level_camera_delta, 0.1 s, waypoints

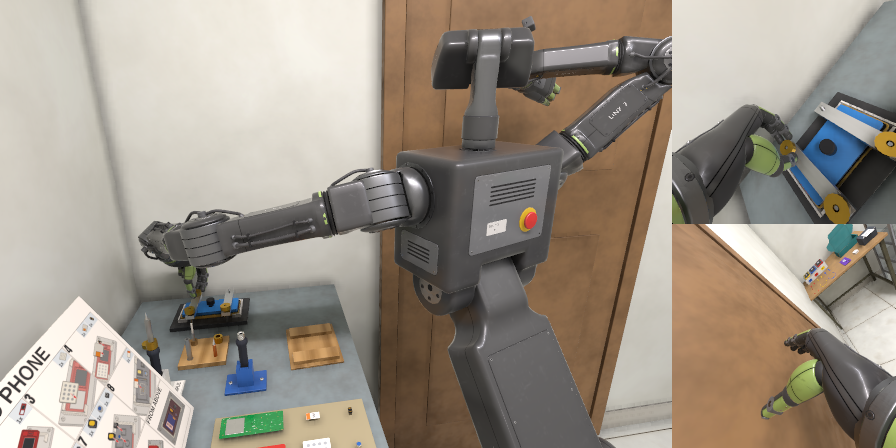R 515 -8 1129, 9 14 99, 97 20 -12, 96, tips 15 -12 123, 21 106 124, 4 106 125, -13 107 122, -28 104 102. L -404 517 997, 0 100 0, -21 0 -98, 21, tips 18 -28 125, 24 -63 125, 6 -65 125, -9 -42 56, -22 -42 51. Base. Camera 578, -1 32 95, 100 2 0

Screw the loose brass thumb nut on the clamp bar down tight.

R500500500 L500500501499465500509t499505500i500494500m500494500r500501502l500501501 B500500500
